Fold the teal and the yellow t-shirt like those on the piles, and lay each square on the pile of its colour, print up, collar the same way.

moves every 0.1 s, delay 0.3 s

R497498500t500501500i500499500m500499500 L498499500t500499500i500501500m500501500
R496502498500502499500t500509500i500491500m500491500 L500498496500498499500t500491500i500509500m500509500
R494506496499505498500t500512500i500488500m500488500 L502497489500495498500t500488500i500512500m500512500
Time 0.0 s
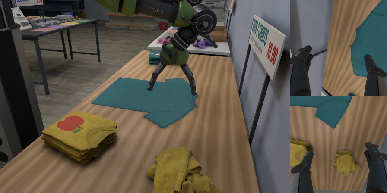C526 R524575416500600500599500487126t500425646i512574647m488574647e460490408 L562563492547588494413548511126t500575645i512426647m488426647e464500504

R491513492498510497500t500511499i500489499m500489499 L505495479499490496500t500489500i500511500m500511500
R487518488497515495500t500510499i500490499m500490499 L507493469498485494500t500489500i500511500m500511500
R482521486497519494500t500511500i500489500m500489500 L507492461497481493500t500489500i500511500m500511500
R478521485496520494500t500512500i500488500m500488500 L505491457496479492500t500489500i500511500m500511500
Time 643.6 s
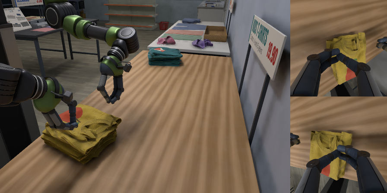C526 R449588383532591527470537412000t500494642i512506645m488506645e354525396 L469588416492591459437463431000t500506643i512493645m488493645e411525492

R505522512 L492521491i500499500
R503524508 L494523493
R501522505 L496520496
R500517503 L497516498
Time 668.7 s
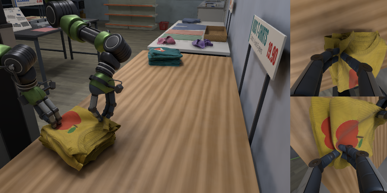C526 R423604405550585484571450451000t500496645i512507647m488510647e324525405 L466597407498599487436489424001t500513646i512495648m488495647e415523483

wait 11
R498501502 L499500502
R498501503 L499500503499499501500
R496502505 L498501506499498501500
R496502507 L498501507499497501500
R495501508 L497502509499496501500
R494501509 L497502509499496501500
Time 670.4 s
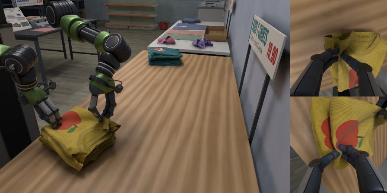C526 R423604405550585484571450451000t500496645i512507647m488510647e324525405 L466597407498599487436488424001t500513646i512495648m488495647e415523483

R494501509 L497502509499496501500
R494501509 L497502508499497501500
R494501509 L497502508499497501500
R494501509 L497502508499497501500
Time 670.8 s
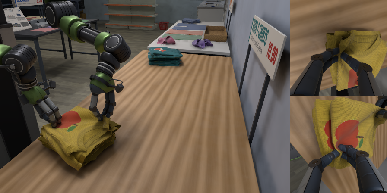C526 R422604407550585484571449451000t500496645i512507647m488510647e323525405 L465598410497599486440487421001t500513646i512495648m488495647e413524486

R495501508 L498501508499497501500
R495501507 L498501506
L499500504500498500500
hold
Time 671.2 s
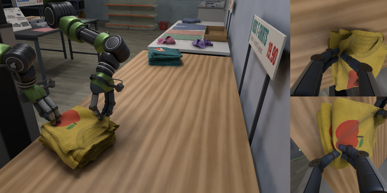C526 R420604410550585484571449451000t500496645i512507647m488510647e322525404 L464599412496599484443485419001t500513646i512495648m488495647e411524488

hold
hold
hold
hold
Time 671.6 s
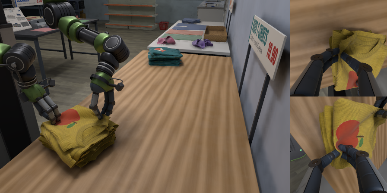C526 R420604411550585484571449451000t500496645i512507647m488510647e322525404 L464599413496599484444485418000t500513646i512495648m488495647e411524488

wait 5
Rt500528481i500476487m500475487
Rt500510492i500491494m500490494
Rt500489499i500509498m500507498
Rt500481501i500515500m500513500
Rt500479502i500517501m500514501
Ri500511501m500512501
Rt500495500i500504500
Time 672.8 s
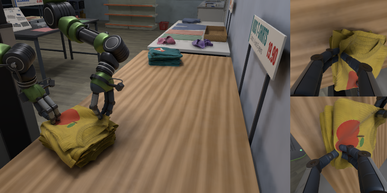C526 R419604411550585484571450451011t500487644i512514646m488515646e322525404 L464599413496599484444485418000t500513646i512495648m488495647e411524488

Rt500501500m500501500
Ri500499500m500498500
R499498501 L499500501
R498498502
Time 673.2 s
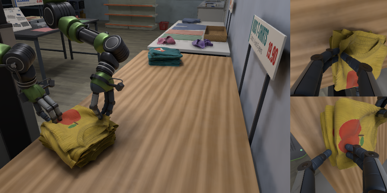C526 R419604411549586484571450451032t500475645i512524646m488525647e322525404 L464599413496599484444485418000t500513646i512495648m488495647e411524488

R497498502m500499500
R496498502
R496498502
R496498502
R497498502
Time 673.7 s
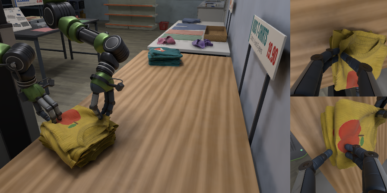C526 R419604412549586484571450451031t500476646i512523647m488523647e321525403 L464599413496599484445485418000t500513646i512495648m488495647e410524488

R497496503
R495491504501500500500
R494484504503502499500
R494477502506505498500
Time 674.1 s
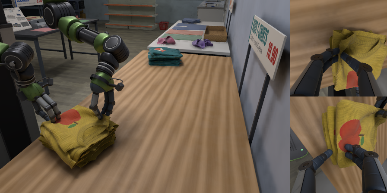C526 R418603412549586484571450451030t500476646i512523647m488523647e320524403 L464599413496599484444485418000t500513646i512495648m488495647e410524488

R496474495509509497500
R500474486511512497500
R503477478513513498500
R504481473514514499500
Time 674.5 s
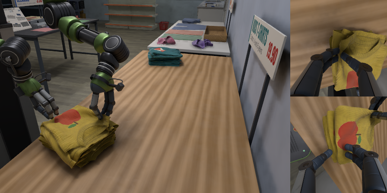C526 R416597413550586487568452445030t500476646i512523647m488523647e316524403 L464599413496599484444485418000t500513646i512495648m488495647e410524488

R506484471514514499500
R506486470514515500500
R507488470513515501500
R507490470513516501500
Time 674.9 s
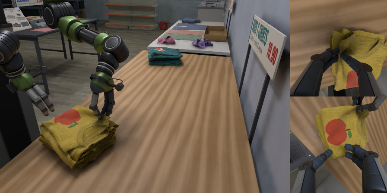C526 R418590405550586492558460429030t500476646i512523647m488523647e315523409 L464599413496599484444485418000t500513646i512495648m488495647e411524488

R508493471512516502500
R508495473512516502500
R509497475511516503500
R510499476511516504500
